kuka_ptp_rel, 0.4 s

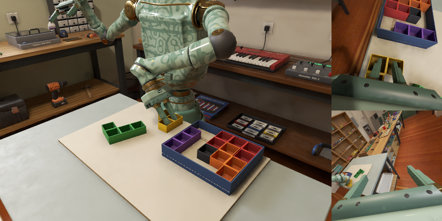R joints 14 53 48 125 -120 104 -27, 435 -410 1135, 79 45 -42, 39 -89 -23, 110. L joints 91 43 -106 109 113 -139 30, 456 327 837, 2 64 -77, 100 -3 0, 28. Torso joints 267. Camera 1000 815 1275, -64 -60 -48, -67 74 -3

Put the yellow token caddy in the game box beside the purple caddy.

L: PTP_REL {A1 -0.04, A2 -0.09, A3 -0.11, A4 -0.02, A5 0.01, A6 0.02, A7 0.12}
L: GRIP(0.2)
